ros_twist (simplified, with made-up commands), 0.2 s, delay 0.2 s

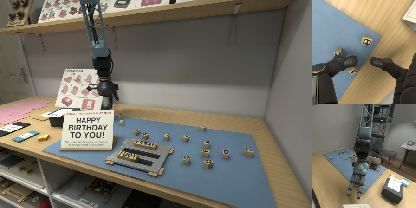R 802 303 58, 12 4 -99, 94 31 13, 26, tips 0 -26 158, 30 122 160, 0 24 160, -30 124 157. Camera 16 -167 374, 92 23 -31, 23 -97 -3

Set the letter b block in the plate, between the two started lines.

twist: {linear: {x: 0.000, y: 0.019, z: 0.000}, angular: {x: 0.00, y: -0.01, z: -0.13}}
gripper: {position: 0.026}
thumb: {thumb_x: 0.000, thumb_y: 0.000, thumb_z: 0.000}
index: {index_x: 0.000, index_y: 0.000, index_z: 0.000}
middle: {middle_x: 0.000, middle_y: 0.000, middle_z: 0.000}
ring: {ring_x: 0.000, ring_y: 0.000, ring_z: 0.000}
